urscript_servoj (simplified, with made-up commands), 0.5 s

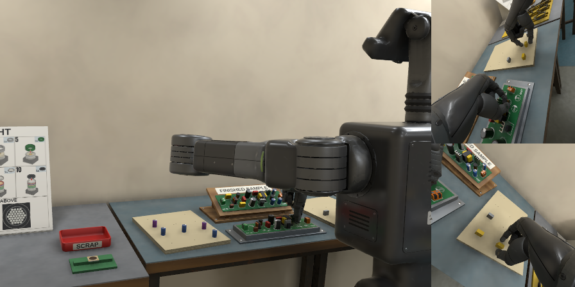R joints 96 65 -107 123 46 -56 67, 462 -239 831, 0 0 -100, 99 14 0, 9, tips 14 30 125, 15 64 126, 6 44 74, -10 40 66, -21 39 60. L joints 88 29 -96 113 49 -56 53, 451 -21 840, 4 -3 -100, -73 69 -5, 0, tips 16 -37 124, 17 -57 125, 7 -45 63, -10 -42 56, -22 -42 51. Torso joints 233. Camera -658 727 1301, 90 -38 -19, -38 -92 6
right: servoj([1.6722, 1.1275, -1.8690, 2.1541, 0.7983, -0.9842, 1.1673])
right: rq_move(232)
right: set_thumb([0.014, 0.030, 0.125])
right: set_index([0.015, 0.064, 0.126])
right: set_middle([0.006, 0.044, 0.074])
right: set_ring([-0.010, 0.040, 0.066])
right: set_little([-0.021, 0.039, 0.060])
left: servoj([1.5368, 0.5108, -1.6811, 1.9760, 0.8557, -0.9741, 0.9203])
left: rq_move(255)
left: set_thumb([0.016, -0.037, 0.124])
left: set_index([0.017, -0.057, 0.125])
left: set_middle([0.007, -0.045, 0.063])
left: set_ring([-0.010, -0.042, 0.056])
left: set_little([-0.022, -0.042, 0.051])
set_torso([0.233])

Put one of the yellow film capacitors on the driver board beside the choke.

right: servoj([1.6726, 1.1264, -1.8747, 2.1545, 0.7929, -0.9825, 1.1718])
left: servoj([1.5269, 0.5085, -1.6846, 1.9716, 0.8438, -0.9700, 0.9227])
left: set_thumb([0.018, -0.052, 0.119])
left: set_index([0.019, -0.042, 0.119])
left: set_ring([-0.011, -0.042, 0.056])
